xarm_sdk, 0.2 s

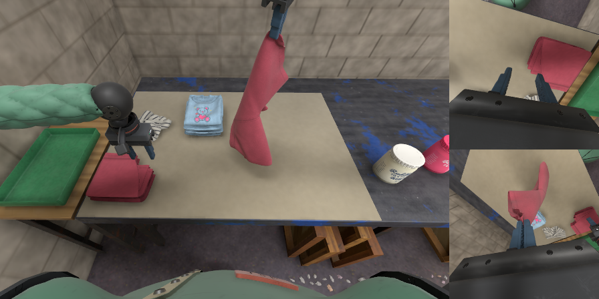R 623 -115 1337, 25 -1 -97, -83 52 -22, 3. L 506 260 1022, 0 -1 -100, 1 100 -1, 50. Base. Head 0 52. Camera 138 1 1521, 62 0 -79, 0 -100 0
right.set_servo_cartesian([622.5, -114.9, 1336.7, -167.3, 7.0, -120.4])
right.set_gripper_position(20)
left.set_servo_cartesian([505.9, 259.8, 1021.9, -179.7, -0.1, 179.3])
left.set_gripper_position(387)
base.move(0.0, 0.0, 0.0)
head.move(0.0, 51.5)

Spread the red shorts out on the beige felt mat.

right.set_servo_cartesian([624.3, -120.9, 1341.9, -166.7, 7.4, -119.6])
right.set_gripper_position(39)
left.set_servo_cartesian([506.0, 259.9, 1021.8, -179.7, -0.1, 179.3])
base.move(0.1, -0.1, 0.0)
